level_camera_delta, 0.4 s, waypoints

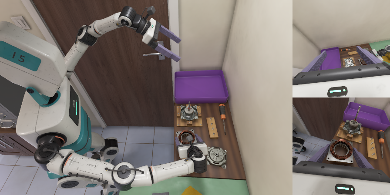R 81 919 478, -7 63 77, 100 0 9, 97. L 66 504 709, 75 65 -11, -14 0 -99, 128. Base. Camera 970, -11 75 65, 99 15 0

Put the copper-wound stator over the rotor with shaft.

R513409549502554500490 L499499500 B500500500
